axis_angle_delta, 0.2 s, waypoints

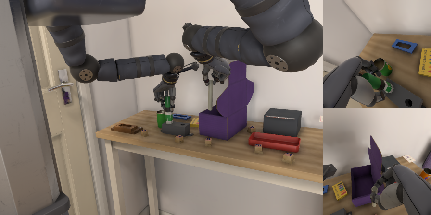R 530 41 233, 28 49 -83, 87 -49 0, 3, tips 15 34 124, 16 60 125, 7 45 63, -10 43 56, -22 42 51. L 525 253 110, 1 0 -100, -32 -95 0, 33, tips 15 -23 124, 24 -71 125, 6 -71 125, -10 -40 66, -21 -39 59. Base. Camera -193 -458 389, 67 70 -26, 71 -70 -7

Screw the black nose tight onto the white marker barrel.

right position: 0.0 0.0 0.0; gripper: 0.0; thumb: 0.1 0.7 -0.2; index: 0.1 -0.7 -0.2; middle: 0.0 0.0 0.0; ring: 0.0 0.0 0.0; little: 0.0 0.0 0.0
left position: -0.1 -0.1 0.0; rotation: 0.00 0.06 1.00 13.5; gripper: 2.6; thumb: 0.0 -0.4 0.0; index: 0.0 0.4 0.0; middle: 0.0 0.4 0.0; ring: 0.0 0.0 0.0; little: 0.0 0.0 0.0
base: 0.0 0.0 0.0
